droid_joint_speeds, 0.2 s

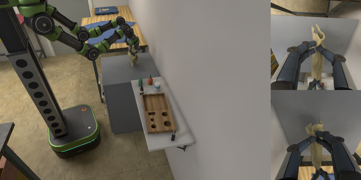R joints -20 36 71 -20 -71 -149, 706 -28 123, 0 0 -100, -98 18 0, 0, tips 0 -7 144, 12 8 147, -12 7 146. L joints -4 35 71 8 -67 168, 738 158 122, 0 -1 -100, 96 -27 0, 0, tips 0 9 144, 12 -8 146, -12 -6 146. Torso joints 608. Base. Camera 189 -1283 904, 28 69 -67, 92 -40 -2

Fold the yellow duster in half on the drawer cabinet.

[0.00, 0.00, 0.00, 0.00, 0.00, 0.00, 1.00, 0.000, 0.000, 0.000, 0.000, 0.000, 0.000, 0.000, 0.000, 0.000, 0.00, 0.00, 0.00, 0.00, 0.00, 0.00, 1.00, 0.000, 0.000, 0.000, 0.000, 0.000, 0.000, 0.000, 0.000, 0.000, 0.000, 0.000, 0.000, 0.00]
